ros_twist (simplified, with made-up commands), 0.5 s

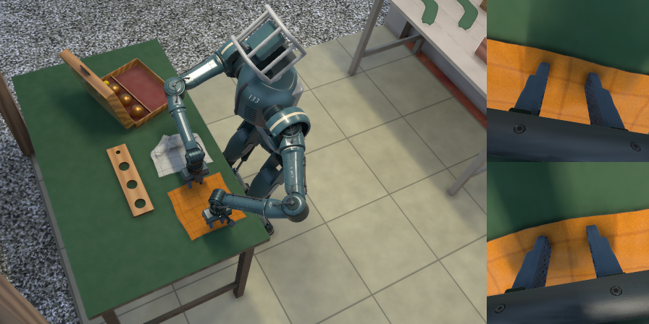R 387 100 14, 0 0 -100, -100 -3 0, 40. L 383 311 16, 0 -1 -100, 100 2 0, 40. Base. Camera 789 1070 1748, -31 -47 -83, -89 45 8

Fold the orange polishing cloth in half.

right_twist: {linear: {x: 0.000, y: 0.000, z: -0.001}, angular: {x: 0.00, y: 0.00, z: 0.00}}
right_gripper: {position: 0.040}
left_twist: {linear: {x: 0.001, y: 0.000, z: -0.010}, angular: {x: 0.00, y: 0.00, z: 0.00}}
left_gripper: {position: 0.040}
cmd_vel: {linear: {x: 0.000, y: 0.000}, angular: {z: 0.000}}
